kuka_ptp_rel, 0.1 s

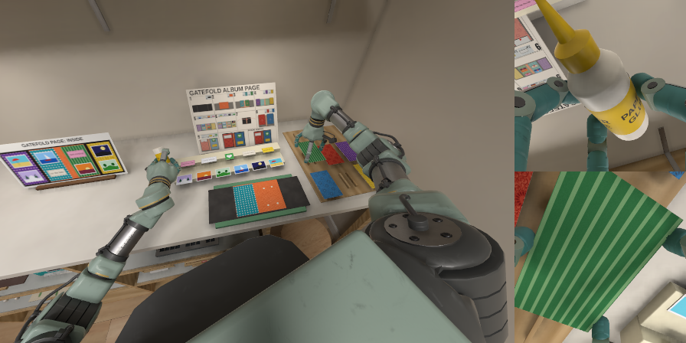R joints 49 54 -34 67 103 -123 -33, 509 -536 64, 0 0 -100, 26 97 0, 111, tips 0 -65 147, 54 32 147, -54 32 147. L joints 40 19 -55 98 -3 -60 -2, 675 41 149, 96 -21 -18, 17 97 -19, 34, tips 0 35 147, 19 -9 145, -15 -12 144. Torso joints 417. Base. Head -29 49. Camera 95 -40 609, 58 -31 -75, -48 -88 0

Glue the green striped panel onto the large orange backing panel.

R: PTP_REL {A1 0.30, A2 0.15, A3 -0.14, A4 0.14, A5 0.46, A6 -0.42, A7 0.36}
R: GRIP(107.7)
L: GRIP(19.1)
